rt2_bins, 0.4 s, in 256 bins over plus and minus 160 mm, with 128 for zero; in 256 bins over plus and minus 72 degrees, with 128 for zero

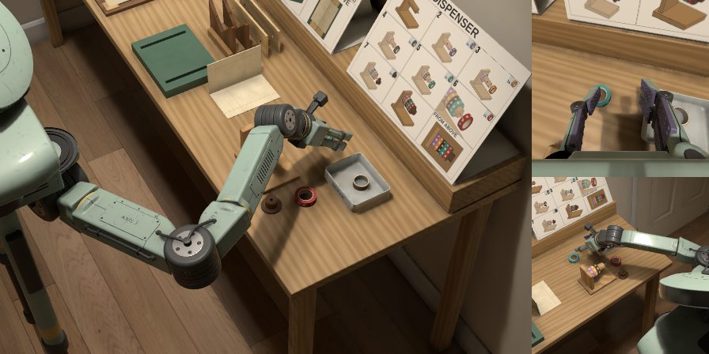R 851 -102 75, 71 15 -68, 20 -98 0, 64. Base. Camera -11 -1215 1571, 34 55 -76, 85 -53 -1

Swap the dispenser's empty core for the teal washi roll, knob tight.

0 132 160 118 128 128 137 120 128 128 128
